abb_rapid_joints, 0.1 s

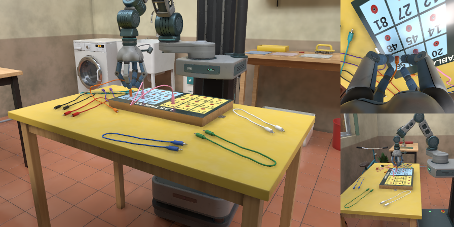R joints 74 -74 24 116 0 39 -16, 459 -160 89, 0 0 -100, 96 28 0, 32, tips 0 -26 158, 25 0 158, 0 26 158, -25 0 158. Torso joints 573. Base. Camera 1471 548 349, -85 -44 -31, -46 89 -1
MoveAbsJ [73.7,-73.7,24.3,116.2,0.0,39.2,-16.0], vmax, fine, tool0;
g_MoveTo 32.3;
Set_thumb [0.0,-25.6,157.7];
Set_index [25.5,0.0,157.6];
Set_middle [0.0,25.7,157.5];
Set_ring [-25.3,0.0,157.8];
Set_torso [573.3];
Set_base [0.0,0.0,0.0];

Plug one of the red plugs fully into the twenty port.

MoveAbsJ [72.5,-72.0,18.7,114.3,0.0,46.7,-13.5], vmax, fine, tool0;
g_MoveTo 32.6;
Set_thumb [0.0,-25.5,157.7];
Set_index [26.0,0.0,157.4];
Set_middle [0.0,25.9,157.5];
Set_ring [-25.1,0.0,157.8];
Set_base [0.1,0.0,0.0];
